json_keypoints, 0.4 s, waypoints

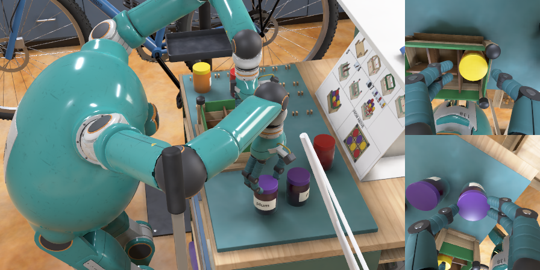R 424 -289 1003, 0 0 -100, -87 -50 0, 45, tips 0 -31 145, 12 31 146, -12 32 146. L 417 -66 1013, 0 1 -100, 1 -100 -1, 64, tips 0 41 145, 12 -40 147, -12 -41 147. Base. Camera 178 -1278 1935, 8 78 -62, 99 -13 -4
{"right": {"points": [424.1, -289.3, 1122.7, 451.9, -272.6, 1002.7, 395.2, -305.1, 1002.8], "thumb": [0.0, -30.9, 145.1], "index": [11.5, 31.3, 146.4], "middle": [-11.5, 31.8, 146.4]}, "left": {"points": [416.2, -67.1, 1132.9, 416.9, -108.0, 1012.5, 416.4, -24.0, 1013.3], "thumb": [0.0, 40.5, 145.3], "index": [11.5, -40.1, 146.6], "middle": [-11.5, -41.1, 146.7]}, "base": [0.0, 0.0, 0.000]}

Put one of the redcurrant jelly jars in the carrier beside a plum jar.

{"right": {"points": [422.4, -194.2, 1204.9, 444.0, -181.2, 1084.9, 399.9, -206.5, 1085.0], "thumb": [0.0, -2.0, 134.4], "index": [11.5, 7.6, 139.5], "middle": [-11.5, 7.7, 139.4]}, "left": {"points": [426.1, 14.2, 1177.7, 430.7, -33.2, 1057.3, 422.7, 63.6, 1058.1], "thumb": [0.0, 47.5, 145.1], "index": [11.5, -46.8, 146.4], "middle": [-11.5, -47.1, 146.5]}, "base": [-0.1, 0.2, 0.000]}
